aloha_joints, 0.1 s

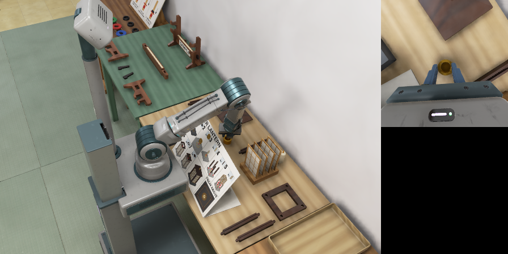R joints 14 55 25 115 -21 1 -40, 536 132 56, 19 34 -92, 87 -49 0, 34. Torso joints 594. Base. Camera -248 -878 1498, 32 59 -74, 89 -46 2
[0.238, 0.965, 0.438, 2.015, -0.375, 0.012, -0.703, 0.31, 0.594, 0.000, 0.000, 0.000]

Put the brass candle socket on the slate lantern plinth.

[0.238, 0.964, 0.437, 2.015, -0.375, 0.011, -0.702, 0.00, 0.594, 0.000, 0.000, -0.001]
